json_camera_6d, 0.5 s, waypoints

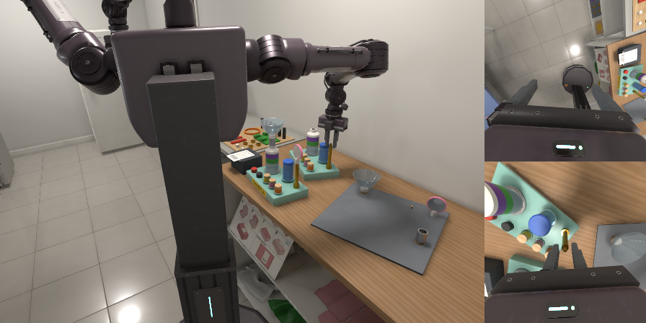R 381 -75 1249, 5 90 44, 76 25 -59, 24. L -444 -359 1124, 5 90 44, 99 -10 9, 110. Base. Camera 662, -5 -90 -44
{"right": {"position": [0.381, -0.075, 1.249], "rotation": [0.644, -0.363, 0.673, 0.764, 0.253, -0.594], "gripper": 0.024}, "left": {"position": [-0.444, -0.359, 1.124], "rotation": [-0.120, -0.436, 0.892, 0.992, -0.095, 0.087], "gripper": 0.110}, "base": [0.000, 0.000, 0.000]}

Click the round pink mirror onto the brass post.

{"right": {"position": [0.418, -0.088, 1.194], "rotation": [0.377, -0.424, 0.823, 0.925, 0.129, -0.358], "gripper": 0.024}, "left": {"position": [-0.444, -0.360, 1.123], "rotation": [-0.120, -0.435, 0.892, 0.992, -0.096, 0.087], "gripper": 0.110}, "base": [0.000, 0.000, 0.000]}
